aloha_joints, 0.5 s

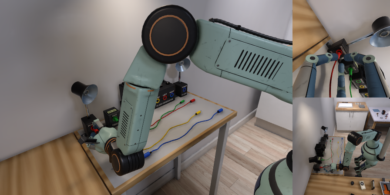R joints -43 57 104 45 -74 46, 553 332 70, 98 0 -18, 9 -86 50, 23, tips 0 -17 140, 14 8 139, -22 13 146. Torso joints 279. Base. Camera -32 488 494, 73 -51 -46, -60 -80 -6
[-0.754, 0.997, 1.812, 0.789, -1.285, 0.808, 0.16, 0.000, -0.017, 0.140, 0.014, 0.008, 0.139, -0.022, 0.013, 0.146, 0.279, 0.000, 0.000, 0.000]

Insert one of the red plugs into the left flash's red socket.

[-0.733, 1.057, 1.797, 0.759, -1.314, 0.847, 0.22, 0.000, -0.036, 0.147, 0.017, 0.010, 0.146, -0.015, 0.008, 0.146, 0.279, 0.000, 0.000, 0.000]
